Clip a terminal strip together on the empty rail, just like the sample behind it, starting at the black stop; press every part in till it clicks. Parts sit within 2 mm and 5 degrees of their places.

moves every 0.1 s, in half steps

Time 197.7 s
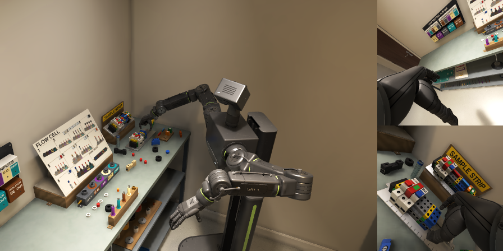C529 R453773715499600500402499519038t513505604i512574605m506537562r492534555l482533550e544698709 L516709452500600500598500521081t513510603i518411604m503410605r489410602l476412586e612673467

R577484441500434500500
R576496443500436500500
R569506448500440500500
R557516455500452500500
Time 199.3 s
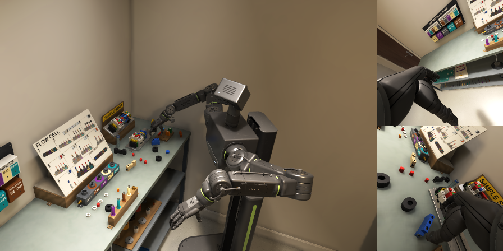C529 R471776702499600500405499468039t513504604i512575605m506537562r492534556l482533550e557697709 L516709452500600500598500521081t513510603i518411604m503410605r489410602l476412586e612673467

R502516500
R502526500
R500534500
R500536500
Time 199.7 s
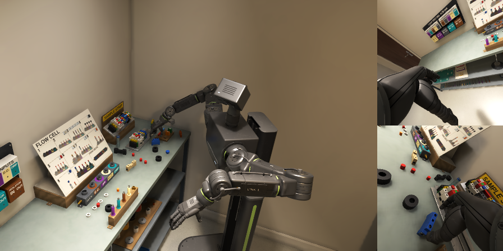C529 R471779702500600500405500468039t513504604i512575605m506537562r492534556l482533550e555697709 L516709452500600500598500521081t513510603i518411604m503410605r489410602l476412586e612673467

R500536500500502498500t500503500i500496500
R502530500t500505500i500494500
R500522500t500505500i500493500
R502514500500500500500t500504500i500494500
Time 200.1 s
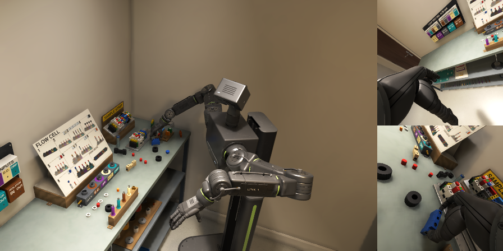C529 R471784702501600500405501469033t513508604i512570605m506537562r492534556l482533550e553698709 L516709452500600500598500521081t513510603i518411604m503410605r489410602l476412586e612673467

Rt500504500i500495500
Rt500504500i501495500
Rt500504500i500495500
R500500500t500499500i500499500
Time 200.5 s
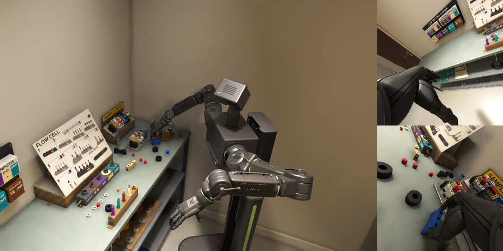C529 R471785702501600500405501469027t513511604i512565605m506537562r492534556l482533550e552699709 L516709452500600500598500521081t513510603i518411604m503410605r489410602l476412586e612673467

Rt500507500i500493500r500500499
Rt501514498i502487498m500500497r500500497l500500498
Rt501520497i502483497
hold
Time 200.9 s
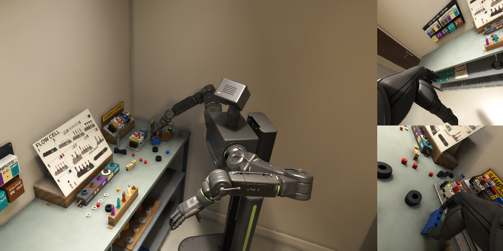C529 R471785702501600500405501469025t513512604i513564605m506537559r492534553l482533548e552699709 L516709452500600500598500521081t513510603i518411604m503410605r489410602l476412586e612673467

Rt501520496i502481495m500500497r500500498l500500498
Rr500500498
Ri502481496m500500497r500500498l501500498
R500502498m500500497r500500498l501501498
hold
Rm500500498r500500498l500500498
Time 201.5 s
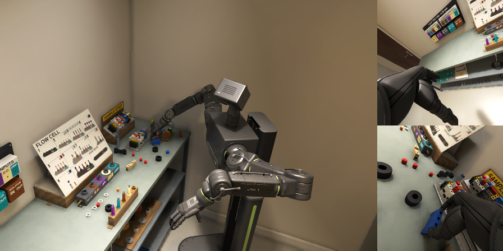C529 R471785702501600500405501469025t513513604i512563605m506537555r492534550l483534545e552699709 L516709452500600500598500521081t513510603i518411604m503410605r489410602l476412586e612673467

hold
hold
R500486500m500501499r500501499l500501499
R500466502
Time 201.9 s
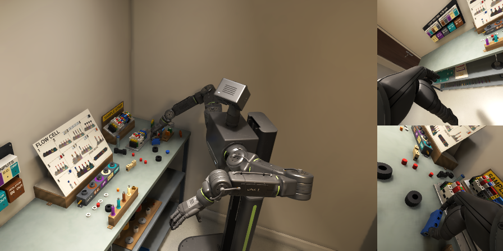C529 R471785702501600500405501469025t513513604i512564605m506537554r492534549l482534544e552699709 L516709452500600500598500521081t513510603i518411604m503410605r489410602l476412586e612673467

R499438504500502500500e533488499
R496414507500504500500e537486498
R486396517500514500500r499501499l500501499e535486498
R473390531500526500500e519484498
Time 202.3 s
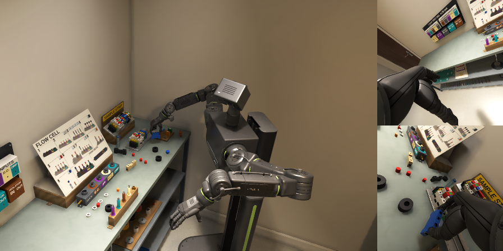C529 R469771703501600500404501472025t513513604i512564605m506538553r492535548l482535543e557696709 L516709452500600500598500521081t513510603i518411604m503410605r489410602l476412586e612673467

R456404550500542500500e496482499
R441426565500554500500e475488501
R432456575500562500500
R427484580500564500500
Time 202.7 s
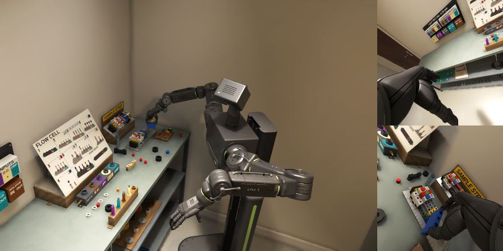C529 R460760713501600500400501501025t513513604i512564605m506538553r491535547l482535543e555694709 L516709452500600500598500521081t513510603i518411604m503410605r489410602l476412586e612673467

R429520579500564500500
R435552572502560500500
R451578555502546500500
R470588534502530502500
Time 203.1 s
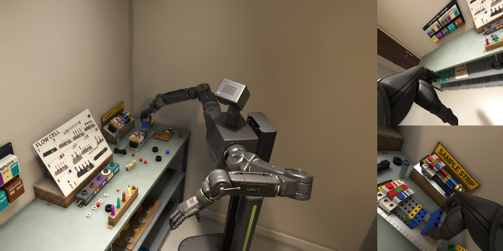C529 R451766723502600499404502529025t513513604i512564605m506538553r491535547l482535543e543697708 L516709452500600500598500521081t513510603i518411604m503410605r489410602l476412586e612673467

R486582517
R496566507
R502542502
R502520500502500500500
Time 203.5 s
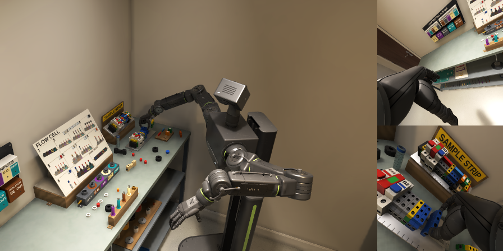C529 R449777726501600499406501535025t513513604i512564605m506538553r491535547l482535543e537700707 L516709452500600500598500521081t513510603i518411604m503410605r489410602l476412586e612673467

hold
hold
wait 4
R502496500
hold
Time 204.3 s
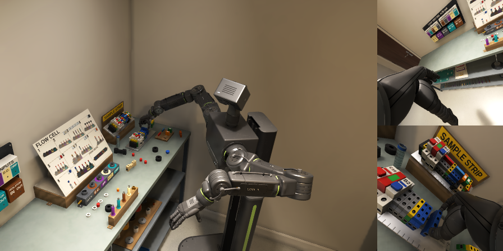C529 R449778726501600500406501535025t513513604i512564605m506538553r491535547l482535543e536700707 L516709452500600500598500521081t513510603i518411604m503410605r489410602l476412586e612673467

hold
hold
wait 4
R499502494499500504500
R498504491497500505500
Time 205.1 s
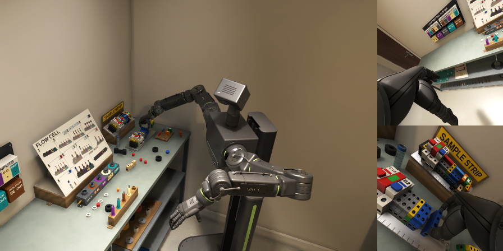C529 R449779725500600499406500535025t513513604i512564605m506538553r491535547l482535543e536700707 L516709452500600500598500521081t513510603i518411604m503410605r489410602l476412586e612673467

R497506487
R497508487
R497506487
R498506489
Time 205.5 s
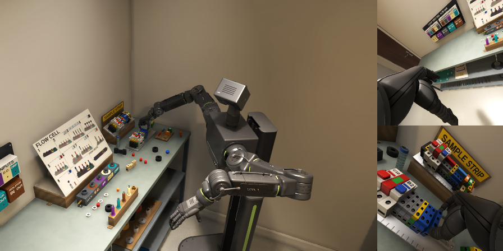C529 R448780723499600498406499535025t513513604i512564605m506538553r491535547l482535543e536700707 L516709452500600500598500521081t513510603i518411604m503410605r489410602l476412586e612673467

R500508492
R501510496
R500512498
R500512500
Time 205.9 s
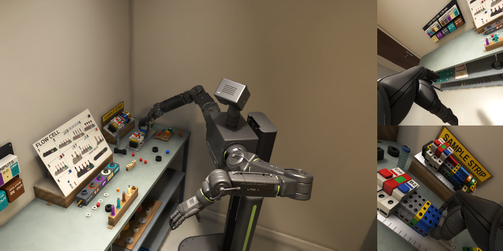C529 R448781723499600498406499535025t513513604i512564605m506538553r491535547l482535543e535701707 L516709452500600500598500521081t513510603i518411604m503410605r489410602l476412586e612673467

R502510500
R502510500
hold
hold
R502516502t501523495i504476493r500501500
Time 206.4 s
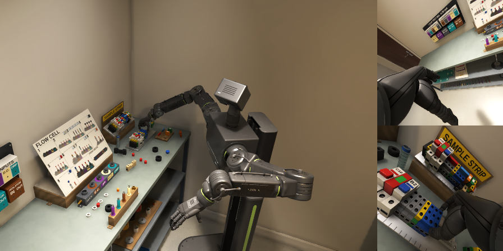C529 R448781722498600498406499535025t512513604i512564605m506538553r491535547l482535543e535701707 L517709451500600500598500521081t513510603i518411604m503410605r489410602l476412586e612673467

R502522502t503536488i506465486l500499501
R503526503t504541484i507460481
R503530503t504542483
R503532505t505542483
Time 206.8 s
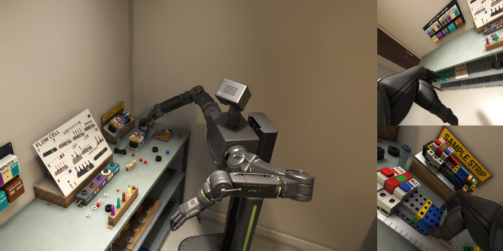C529 R448782722498600498406498535024t512514604i512564605m506538553r491536547l481535543e534701707 L517709451500600500598500521081t513510603i518411604m503410605r489410602l476412586e612673467

R501534506l500501499
hold
hold
hold
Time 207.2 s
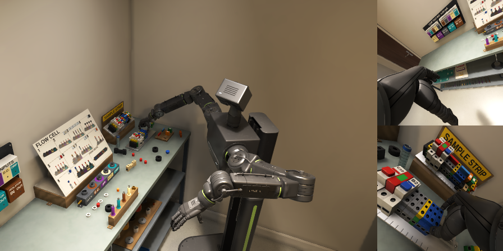C529 R449782722498600498406499535023t512516604i512565604m506538553r491536547l481535542e534701707 L517709451500600500598500521081t513510603i518411604m503410605r489410602l476412586e612673467

R497518505
R497506505t503531490i505467489
R497500505t501511498i502488498
R497498503t499500500i499500500
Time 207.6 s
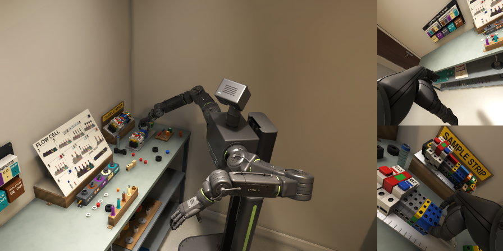C529 R448782723499600498406499535025t514513604i515565605m506538553r491536547l481536542e534701707 L517709452500600500598500521081t513510603i518411604m503410605r489410602l476412586e612673467

Rt498500500i497502500
Rt498500500i498503500
R500500500t499500500i499503500
Rt499496499i499506500m500500501r500499501l500500501
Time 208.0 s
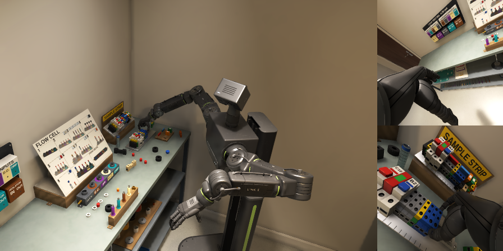C529 R448782723499600498406500535030t513510604i512568605m506538553r491536547l481536542e535701707 L516709451500600500598500521081t513510603i518411604m503410605r489410602l476412586e612673467

Rt499493500i500506501m500499504r500500503l501498502
Ri501504500m500498506r500498505l501497504
Rt500498500i501500500m500499506r500499503l500499503
R500494498t501501500m500500505r500498503l500500502
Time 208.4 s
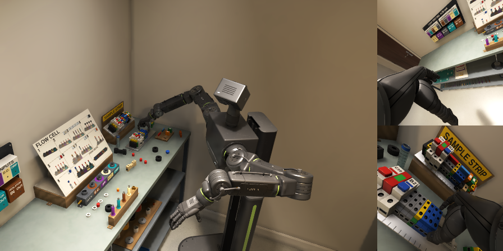C529 R448782723499600498406499535037t512505604i512572605m506536559r492534551l482533546e535701707 L516709452500600500598500521081t513510603i518411604m503410605r489410602l476412586e612673467

R501480496r500499503l500500501
R498460491t500499500i500502500m500500502l501500501
R487438475500498500500t500493500i500508500l500500501
R474424451500494500500t500487500i500513500r500500502l500500501
